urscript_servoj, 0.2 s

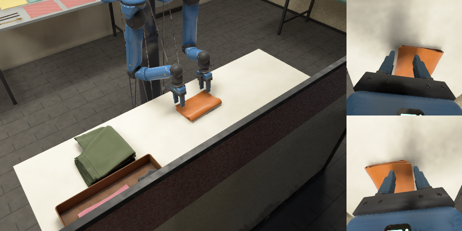R joints -16 -14 130 -3 -109 -70, 353 -148 54, 14 -2 -99, -99 8 -15, 50. L joints -30 -7 124 -4 -109 -66, 369 67 54, 15 -2 -99, 99 -7 15, 50. Torso joints 662. Base. Camera 1312 -1109 1246, -52 50 -69, 69 72 0
servoj([-0.2863, -0.2377, 2.2759, -0.0592, -1.9026, -1.2246]) # right
rq_move(120) # right
servoj([-0.5189, -0.1181, 2.1670, -0.0656, -1.9066, -1.1527]) # left
rq_move(120) # left
set_torso([0.662])
set_base([0.000, 0.000, 0.0000])

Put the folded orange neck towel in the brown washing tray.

servoj([-0.2818, -0.2265, 2.2929, -0.0510, -1.9353, -1.2270]) # right
rq_move(109) # right
servoj([-0.5195, -0.1054, 2.1818, -0.0598, -1.9452, -1.1515]) # left
rq_move(109) # left
